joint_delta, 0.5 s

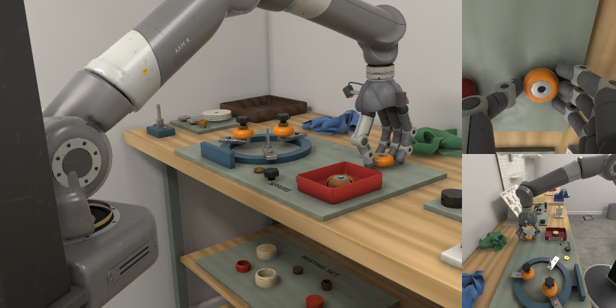R joints 25 49 -8 62 -16 80 -23, 684 -340 40, 3 -2 -100, 85 -53 4, 51, tips 0 -35 175, 30 33 177, 0 40 178, -30 32 177. Torso joints 670. Base. Camera -459 -531 390, 86 43 -28, 43 -90 -6

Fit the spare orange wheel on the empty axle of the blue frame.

R494464491457466594468485t500506499i500498500m500491499r500497500 B500500500
